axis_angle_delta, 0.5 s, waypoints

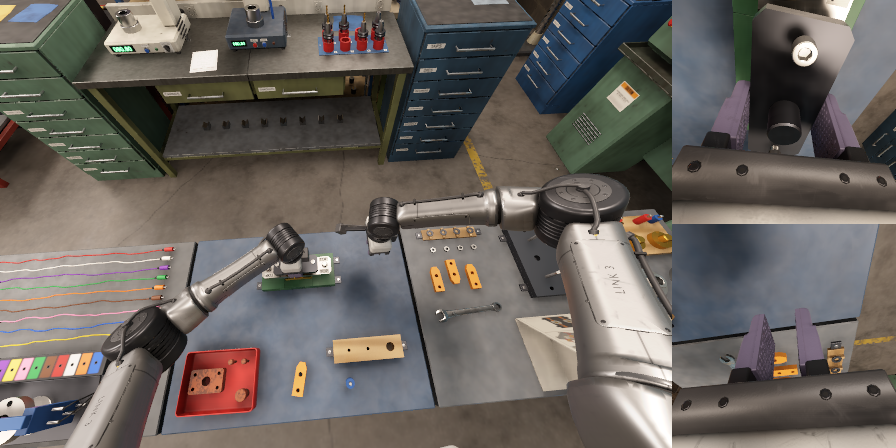R 472 -175 1020, 0 0 -100, 99 -11 0, 23. L 484 64 956, 0 0 -100, 99 -11 0, 56. Base. Camera 222 -12 1691, 45 -9 -89, -19 -98 0

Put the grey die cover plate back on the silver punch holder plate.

right position: 0.0 0.0 0.0; rotation: -0.65 0.29 -0.70 0.1
left position: 0.0 0.0 0.0; rotation: 0.54 -0.77 -0.35 0.1; gripper: 6.6
base: 0.0 0.0 0.0
